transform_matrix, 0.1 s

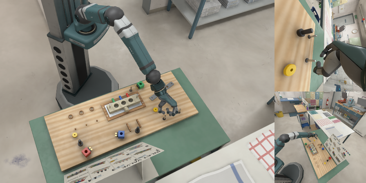R 756 -310 69, 15 -53 -84, 98 20 5, 11, tips 18 28 107, 18 65 108, 6 43 74. Base. Camera 791 -979 1264, -17 51 -84, 90 44 8
matrix: -0.143 0.978 0.149 0.756 0.825 0.201 -0.528 -0.310 -0.547 0.047 -0.836 0.069; gripper: 0.011; thumb: 0.018 0.028 0.107; index: 0.018 0.065 0.108; middle: 0.006 0.043 0.074
base: 0.000 0.000 0.000

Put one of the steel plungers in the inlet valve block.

matrix: -0.142 0.979 0.148 0.754 0.825 0.200 -0.529 -0.313 -0.547 0.046 -0.836 0.059; thumb: 0.018 0.028 0.106
